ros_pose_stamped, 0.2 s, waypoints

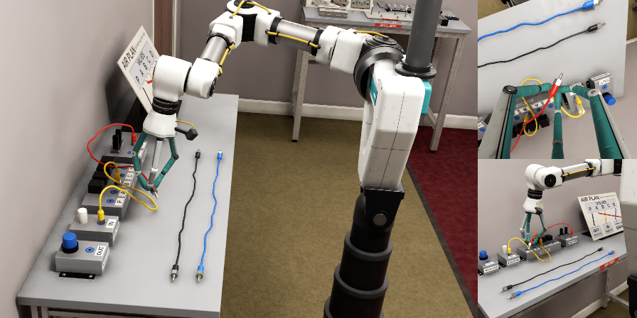R 568 28 132, 17 9 -98, 70 69 18, 8, tips 0 -19 198, 5 4 198, -4 4 198. Base. Camera 284 1252 894, 5 -88 -47, -99 -9 7
pose: {position: {x: 0.5684, y: 0.0277, z: 0.1323}, orientation: {x: 0.384, y: 0.918, z: 0.073, w: 0.060}}
gripper: {position: 0.0076}
thumb: {thumb_x: 0.0000, thumb_y: -0.0191, thumb_z: 0.1985}
index: {index_x: 0.0049, index_y: 0.0037, index_z: 0.1984}
middle: {middle_x: -0.0039, middle_y: 0.0037, middle_z: 0.1980}
base: {forward: 0.0000, left: 0.0000, turn_left: 0.000}

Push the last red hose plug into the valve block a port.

pose: {position: {x: 0.5996, y: -0.0093, z: 0.1465}, orientation: {x: 0.258, y: 0.948, z: 0.054, w: 0.177}}
gripper: {position: 0.0045}
thumb: {thumb_x: 0.0000, thumb_y: -0.0087, thumb_z: 0.1952}
index: {index_x: -0.0071, index_y: -0.0043, index_z: 0.1932}
middle: {middle_x: 0.0079, middle_y: -0.0044, middle_z: 0.1928}
